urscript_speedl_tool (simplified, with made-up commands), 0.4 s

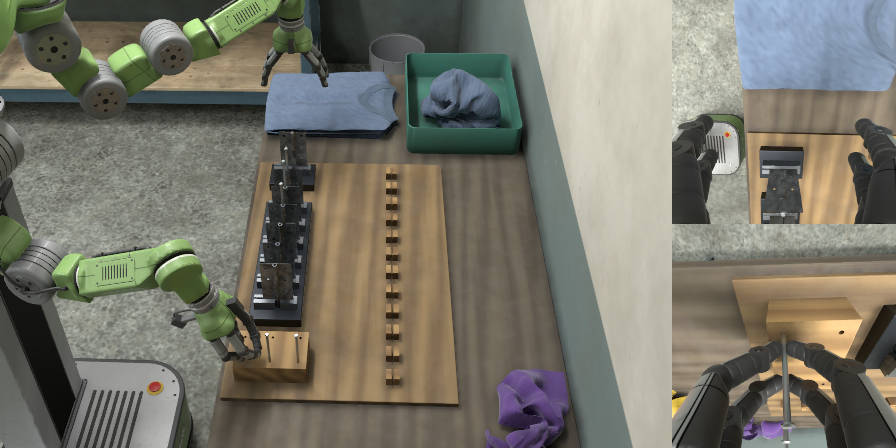R -189 1279 1037, 42 91 -2, 5 0 100, 1, tips 18 -8 147, 18 9 147, -18 6 147, -18 -7 146. L -119 1152 1786, 0 100 7, 100 0 -4, 126, tips 19 74 146, 18 -74 147, -18 -74 146, -18 74 147. Base. Camera 1369, -1 68 74, 100 2 0

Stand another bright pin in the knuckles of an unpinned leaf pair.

right: speedl(in_tool([-0.062, 0.003, -0.133, 0.00, 0.00, 0.00]), a=5)
right: rq_move(254)
right: set_thumb([0.000, 0.000, 0.000])
right: set_index([0.000, 0.000, 0.000])
right: set_middle([0.000, 0.000, 0.000])
right: set_ring([0.000, 0.000, 0.000])
left: speedl(in_tool([0.000, 0.000, 0.000, 0.00, 0.00, 0.00]), a=5)
left: rq_move(0)
left: set_thumb([0.000, 0.000, 0.000])
left: set_index([0.000, 0.000, 0.000])
left: set_middle([0.000, 0.000, 0.000])
left: set_ring([0.000, 0.000, 0.000])
set_base([0.000, 0.000, 0.000])
